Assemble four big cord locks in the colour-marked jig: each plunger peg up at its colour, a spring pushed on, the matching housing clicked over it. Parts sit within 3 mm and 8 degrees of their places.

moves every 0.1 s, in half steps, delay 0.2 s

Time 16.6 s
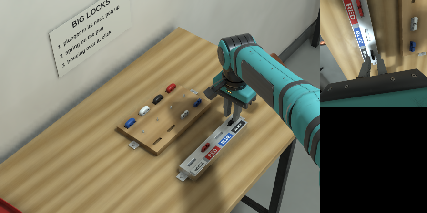C546 R538771501500600500424500565018

R397498585
R408516575
R427530557
R456538536
R477538517
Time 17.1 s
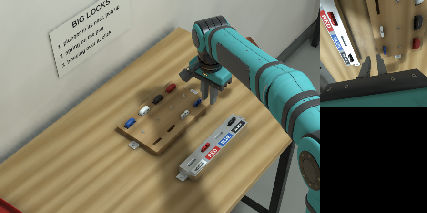C546 R521770515500600499424501565018

R491532505
R498524501
R501514497
hold
hold
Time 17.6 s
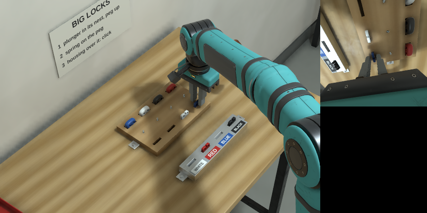C546 R517777519500600500424500565018

hold
R500498500502500499482
hold
hold
hold
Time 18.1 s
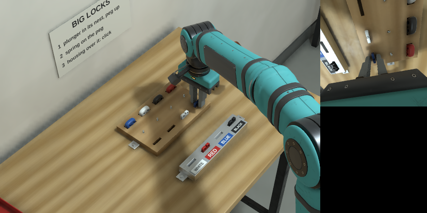C546 R517777519500600500424500565007

R501496497
R501490497
R501480497
R499466498
R500454496
R506452483
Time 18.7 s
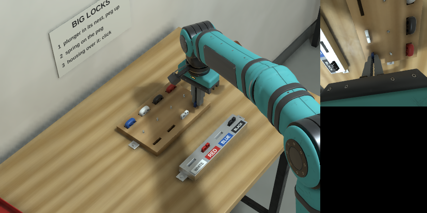C546 R517776519500600500424500565006

R516456462
R528468432
R540478406
R546488389
R550498381
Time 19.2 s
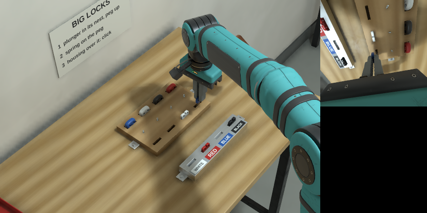C546 R520768513500600501424500565006

R548510386
R542520399
R531528427
R519530454
R509522478
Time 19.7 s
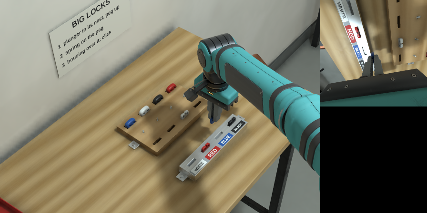C546 R529770492500600501424500565006

hold
hold
R501500497
hold
hold
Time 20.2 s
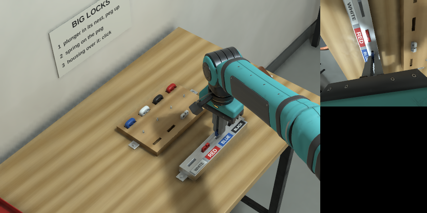C546 R530773488500600500424500565006

R499502498
R499508498
R499510498
R501510497
R502508499
R503506501
R503506501
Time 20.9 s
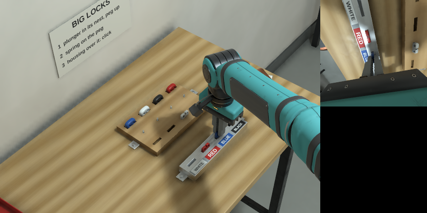C546 R530775488500600500424500565006

R503506501
R502506499
hold
hold
hold
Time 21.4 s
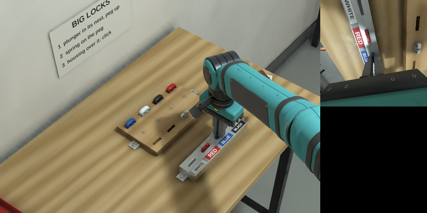C546 R530777488500600500424500565006

R502500499500500500512
hold
hold
hold
R499490498
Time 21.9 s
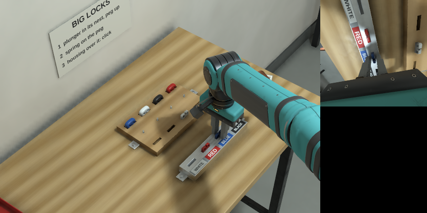C546 R531777488500600500424500565018

R499478498
R494462502
R486450509
R467452525
R439464548
R415480570
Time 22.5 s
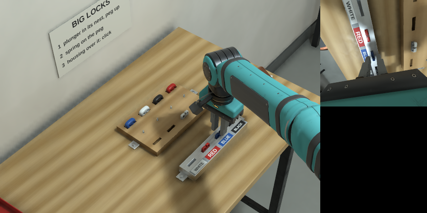C546 R529772489500600500424500565018

R399494584
R401508584
R419524568
R443534547
R469538524
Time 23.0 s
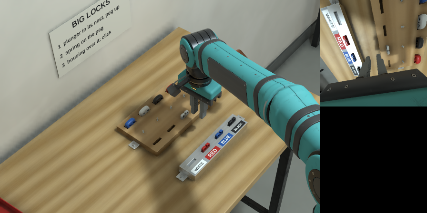C546 R513769503501600500424501565018

R486536509
R496528501
R500520500
hold
hold
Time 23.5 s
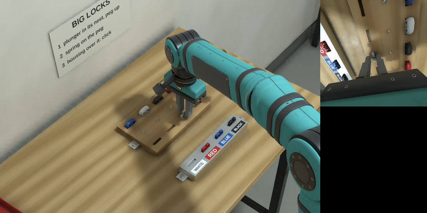C546 R508776507500600500424500565018

hold
R499498498
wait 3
R501498497500500500482
hold
hold
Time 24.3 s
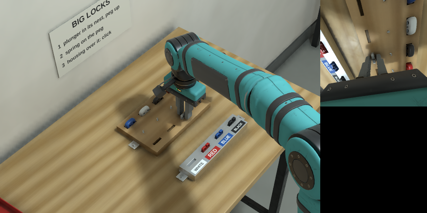C546 R507777507500600500424500565018

hold
R502496499
R502488499
R502478499
R499466498
R500456494
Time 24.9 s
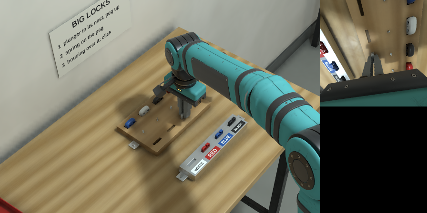C546 R507776507500600500424500565006

R501454474
R506456447
R509466409
R510478377
R511488357
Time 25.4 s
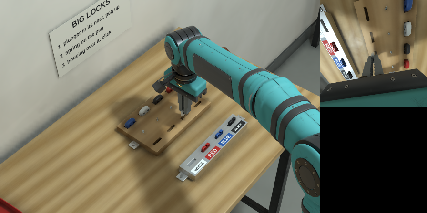C546 R508769501500600500424500565006

R512496348
R513506350
R513518361
R510528396
R507534431
